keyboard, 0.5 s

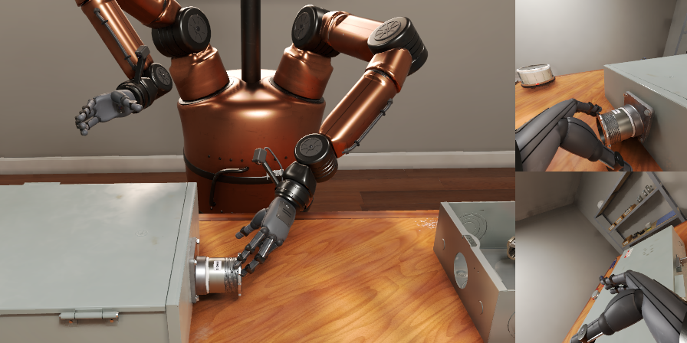R -262 342 944, 35 -5 -94, -93 11 -35, 81, tips 13 -10 103, 18 89 104, 3 90 105, -11 90 102. L -30 552 826, -71 71 -3, -5 0 100, 81, tips 13 11 103, 21 -90 104, 4 -94 105, -8 -34 55. Camera 634, 0 44 90, 100 0 0

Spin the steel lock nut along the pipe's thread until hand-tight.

R> w1 L> d1 f9 w52 middle 1 5 1
